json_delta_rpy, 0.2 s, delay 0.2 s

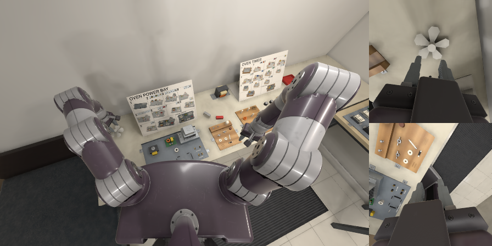R 310 -329 209, 1 0 -100, -47 -88 -1, 32. L 455 472 87, 0 -1 -100, 96 -28 0, 41. Base. Camera 33 1 902, 48 0 -87, -1 -100 0

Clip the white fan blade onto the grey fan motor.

{"left": {"position": {"x": -0.1, "y": 1.1, "z": 0.2}}}
